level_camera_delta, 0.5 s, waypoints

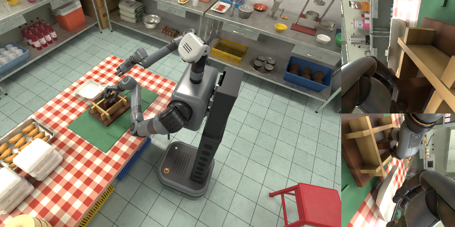R -338 980 1115, -55 73 41, -59 0 -81, 34, tips 17 22 123, 26 72 125, 6 72 125, -13 41 67. L -405 1054 908, -45 71 -55, 76 -1 -65, 16, tips 17 -30 123, 25 -62 124, 6 -62 124, -14 -42 57. Base. Camera 1920, 2 80 60, 100 -2 0

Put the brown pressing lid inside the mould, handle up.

R500500500500500500499t500500500i500499500m500501500r500500500 L500500501500500500506t500502500i500497500m500497500r500501500 B500500500
